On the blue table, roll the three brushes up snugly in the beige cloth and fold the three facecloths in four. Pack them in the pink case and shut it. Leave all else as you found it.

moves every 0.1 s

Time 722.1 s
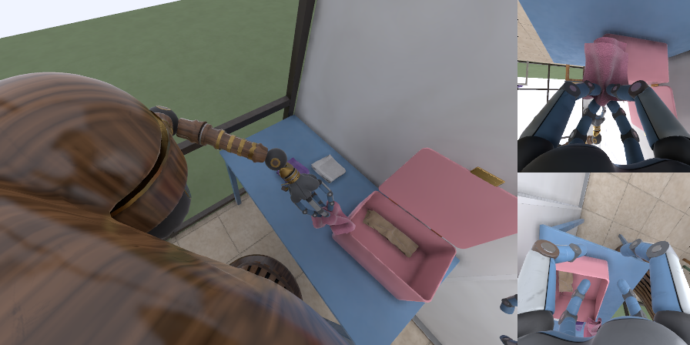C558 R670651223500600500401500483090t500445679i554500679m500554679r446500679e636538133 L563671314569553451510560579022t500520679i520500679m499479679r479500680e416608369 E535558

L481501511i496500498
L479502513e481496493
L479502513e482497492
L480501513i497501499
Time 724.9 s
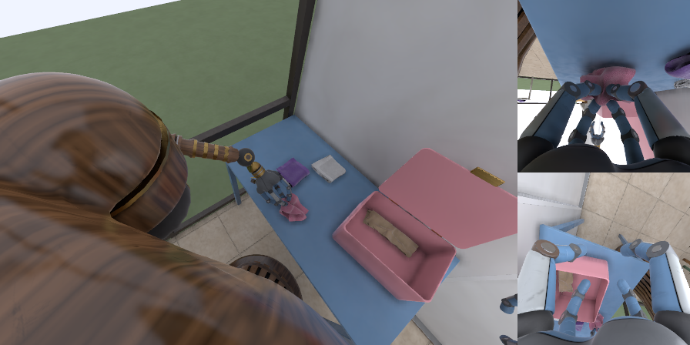C558 R670651223500600500401500483090t500445679i554500679m500554679r446500679e637538133 L529703338563564456503555584021t500520679i520500679m499479678r480500679e393612353 E535558

L488507507502501503500
L489507506503501503500r502500500
L490506506503500503500e502494506
L491506506502500503500e503493507
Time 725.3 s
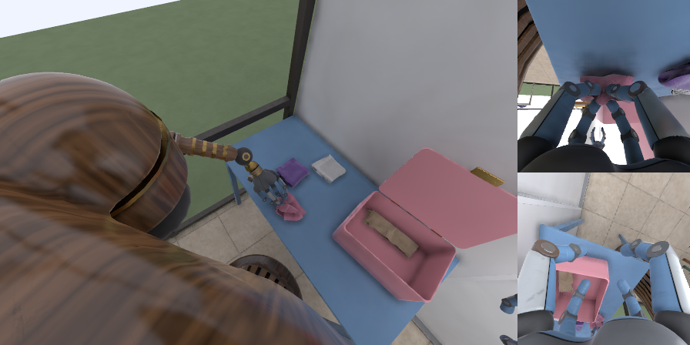C558 R670651223500600500401500483090t500445679i554500679m500554679r446500679e637538133 L525707341560568458501552585022t500520679i520500679m499479679r480499679e393609354 E535558

L491506505502500504500e503495506
L491506505503500504500e503495505
L492505505503500503500i498500499r501501499e502496504
Lt500499499e503499503
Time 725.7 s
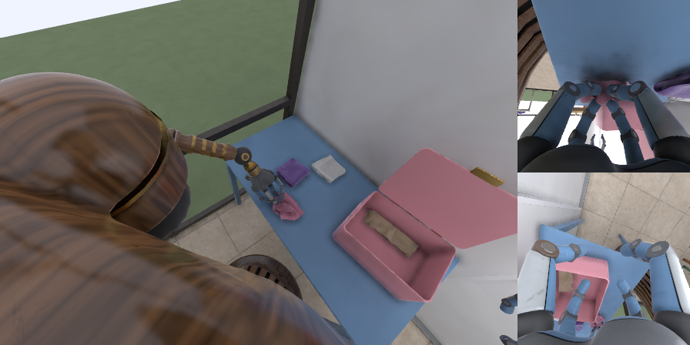C558 R670651223500600500401500483090t500445679i554500679m500554679r446500679e637538133 L522710344556572460499549587022t500520679i520500679m499479679r480499679e393606356 E535558

L498500500
hold
Lt500497499i497500499m501502499r503500499
Li495500498m501503499r504500498
hold
L499499499i496500498r503501499
L500500499i497500498m501501499r502501499
Lt500498499i498500499m501501500
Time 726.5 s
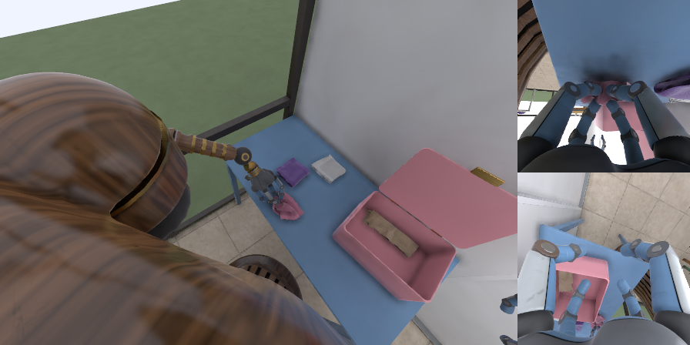C558 R670651223500600500401500483090t500445679i554500679m500554679r446500679e637538133 L522710344556572460499549587021t500520679i520500679m499479678r480499679e393606356 E535558

Lt500499499
Lm501501500r501501499
Li498500499
L499498499t500502500i502500500m501497500r498501500
Lt500512501i512500501m501488501r488500501
Lt500518500i521500500m501480501r479500501
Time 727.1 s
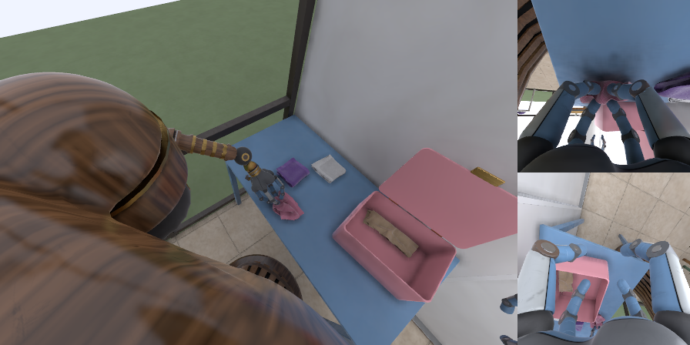C558 R670651223500600500401500483090t500445679i554500679m500554679r446500679e637538133 L522710344556572460499549587030t500524679i524500680m499475679r476500679e393606357 E535558

Lt500519499i520500499m501481500r480500500
Lt500512499
Lt500506500
hold
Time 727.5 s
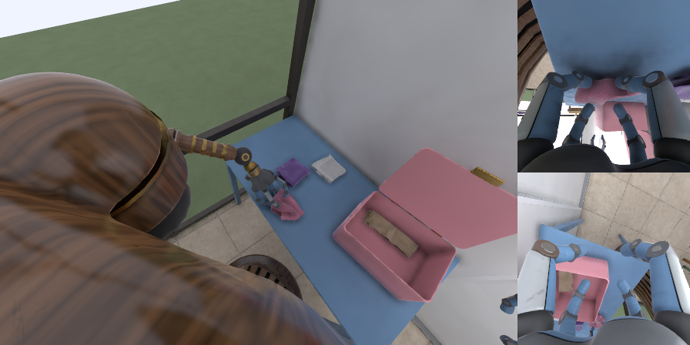C558 R670651223500600500401500483090t500445679i554500679m500554679r446500679e637538133 L522710344556572460499549587066t500543679i543500679m500457679r457500679e393606357 E535558

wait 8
L499498500
hold
hold
hold
L495497502
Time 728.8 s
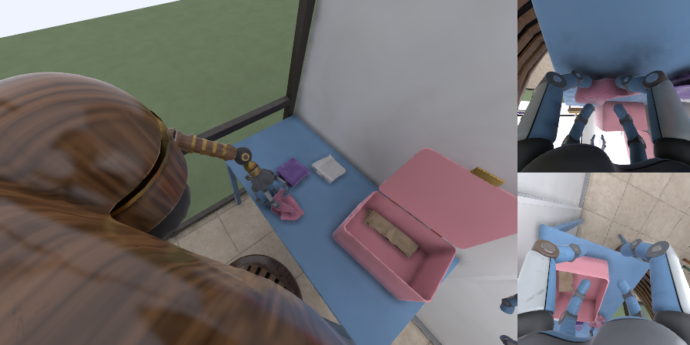C558 R670651223500600500401500483090t500445679i554500679m500554679r446500679e637538133 L522710344556572460499549587068t500544679i544500679m500456679r456500679e393606357 E535558

L491495505
L489494507500500501500
L489494507501500501500e497492502
L489494507501500501500
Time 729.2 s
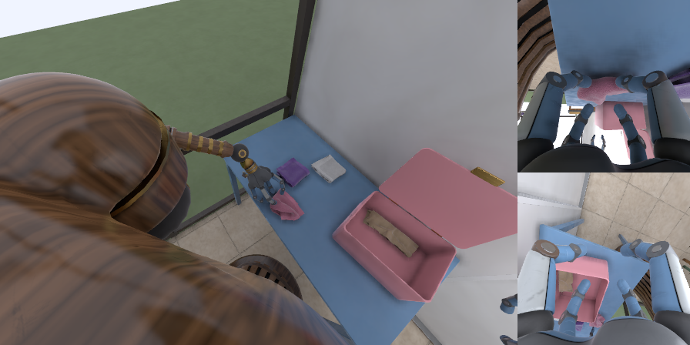C558 R670651223500600500401500483090t500445679i554500679m500554679r446500679e637538133 L518709346555573461498548588068t500544679i544500679m500456679r456500679e391603356 E535558

L490494506501500501500
L491492505501500502500
L492489504502500503500
L495483502504500505500
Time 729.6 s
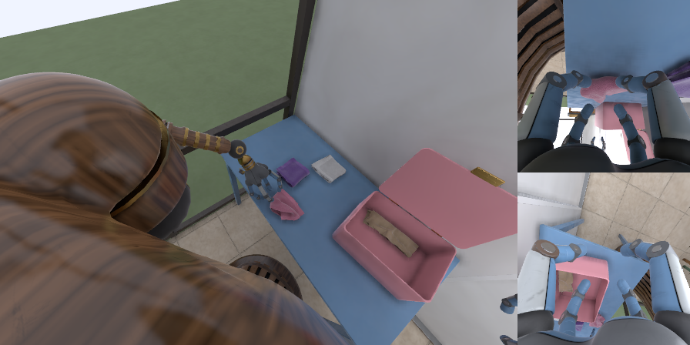C558 R670651223500600500401500483090t500445679i554500679m500554679r446500679e637538133 L514705349552577463496546589068t500544679i544500679m500456679r456500679e389598357 E535558

L499477500505500508500
L502475499506500509500e517461527
L504477498506500508500e520465525
L509482494506500508500e525476523
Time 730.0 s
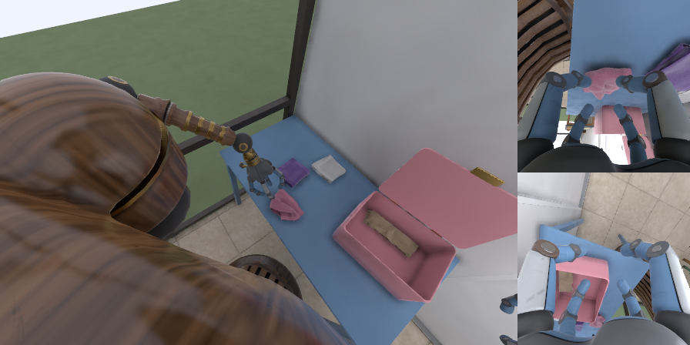C558 R670651223500600500401500483090t500445679i554500679m500554679r446500679e637538133 L515696349542586471491536593068t500544679i544500679m500456679r456500679e395581367 E535558

L514487490506500509500
L516489489506500509500
L517490489506500509500
L518490490506500509500
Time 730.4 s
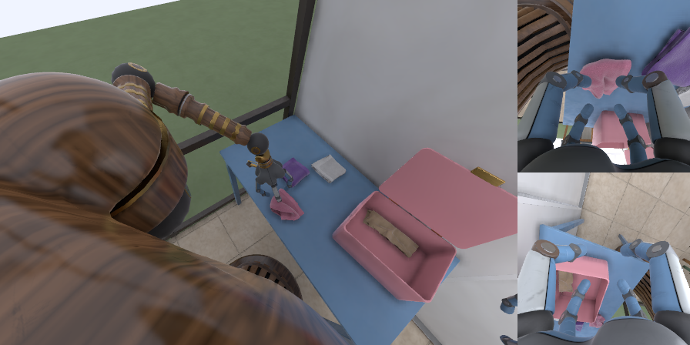C558 R670651223500600500401500483090t500445679i554500679m500554679r446500679e637538133 L522691345530593479486526596068t500544679i544500679m500456679r456500679e408577376 E535558

L517490489506500508500
L517490490506500508500
L517491489506500509500
L517490489506501509500
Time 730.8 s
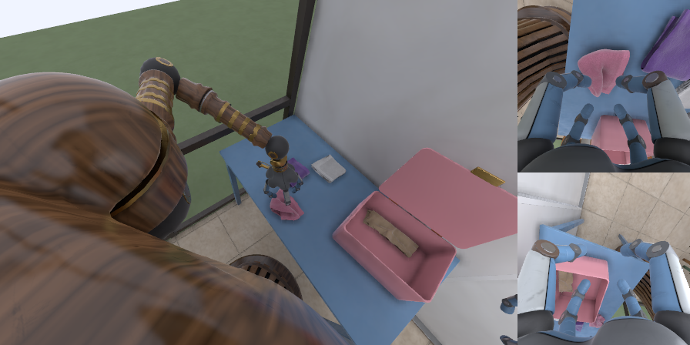C558 R670651222500600499401500483090t500445679i554500679m500554679r446500679e637538133 L529688340517598488483515597068t500544679i544500679m500456679r456500679e426577383 E535558

L516491490506501508500
L509494494504500505500
hold
L498498500
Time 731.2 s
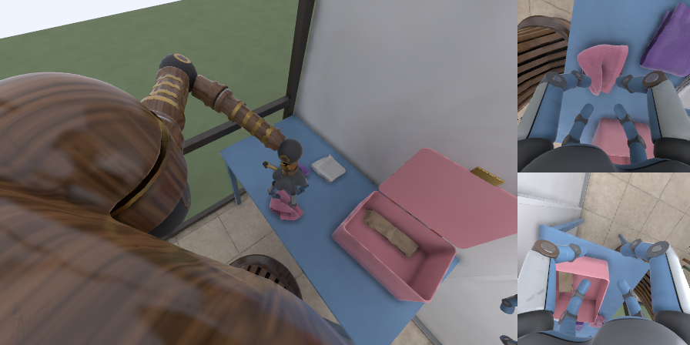C558 R670651223500600500401500483090t500445679i554500679m500554679r446500679e636538133 L532686339510599492483509598068t500544679i544500679m500456679r456500679e438576386 E535558

hold
R496499502
R487504513500499500500
R476509524
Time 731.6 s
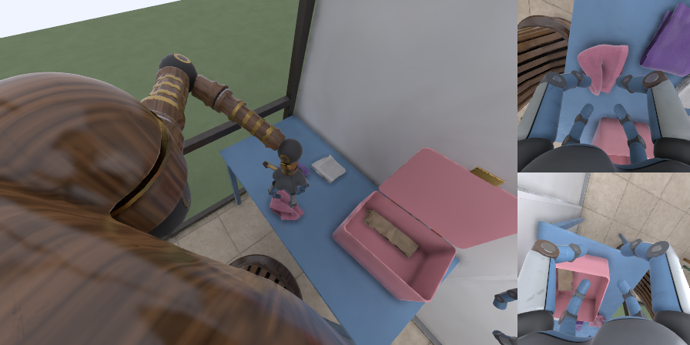C558 R666653227500600500402500482090t500445679i554500679m500554679r446500679e638539134 L533686339511599492483509598068t500544679i544500679m500456679r456500679e438576386 E535558

R470511530500499500500
R470511531500498500500
R470511530
R469511530501499500500
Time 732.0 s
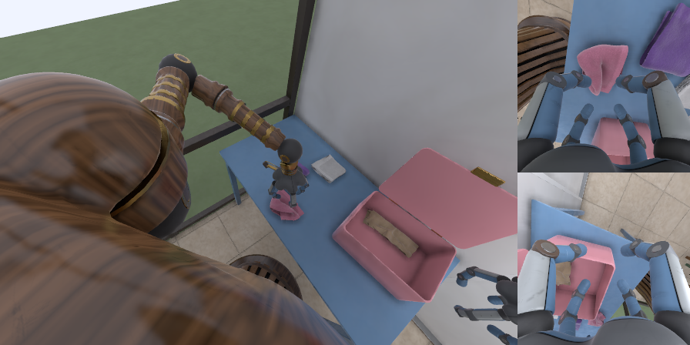C558 R655658238500600499402500480090t500445679i554500679m500554679r446500679e646544144 L533686339511599492483510598068t500544679i544500679m500456679r456500679e438576386 E535558

R470511530501498500500
R470510530
R469508530500499500500
R468506530500499500500
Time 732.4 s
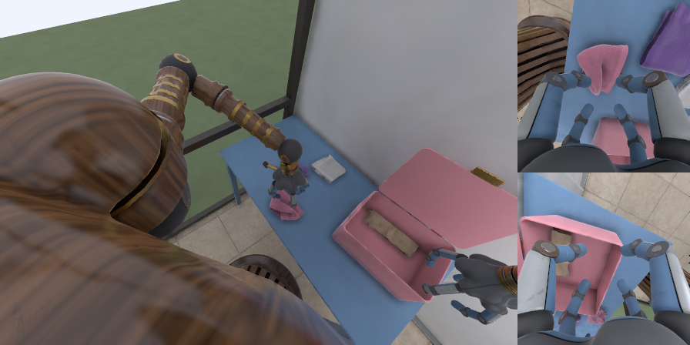C558 R640664253500600500402500478090t500445679i554500679m500554679r446500679e655551157 L533686339511599492483509598068t500544679i544500679m500456679r456500679e438576386 E535558

R469504530500499500500
R469503531
R468502531501498500500
R468503531
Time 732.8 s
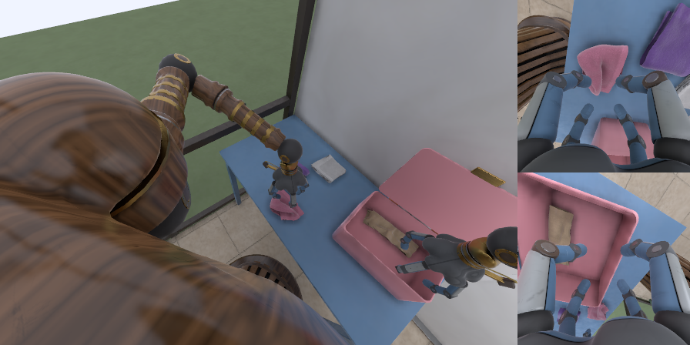C558 R627666267500600500403500476090t500445679i554500679m500554679r446500679e662558173 L533686338511599492483509598068t500544679i544500679m500456679r456500679e438576386 E535558

R468503530500499500500
R469503530500499500500
R469503531
R468503529 L499499499
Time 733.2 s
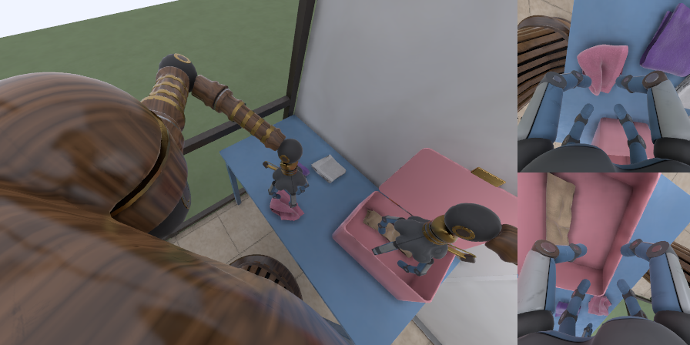C558 R614668281500600500403500475090t500445679i554500679m500554679r446500679e666565194 L533686338511599492483509598068t500544679i544500679m500456679r456500679e438576385 E535558

R466502522501499501500
R464501516502499501500
R464501513503500501500
R464502512503500501500
